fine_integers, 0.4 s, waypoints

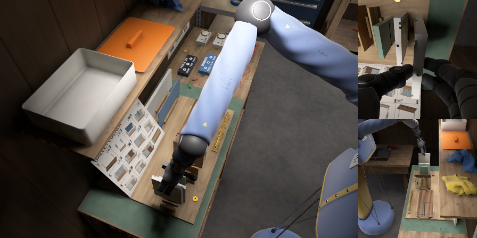R 726 173 293, 26 3 -96, -8 100 1, 10, tips 0 -16 176, 15 16 177, -15 16 177. Base. Camera 467 570 1332, 28 -54 -79, -90 -44 -1
72578,17251,29265,-1166,28712,271,974,0,-1642,17561,1517,1594,17736,-1517,1570,17746,0,0,0

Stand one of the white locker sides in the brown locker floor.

73011,14119,39265,-1057,28619,226,0,0,769,16371,1517,-394,16848,-1517,-417,16919,0,5,4
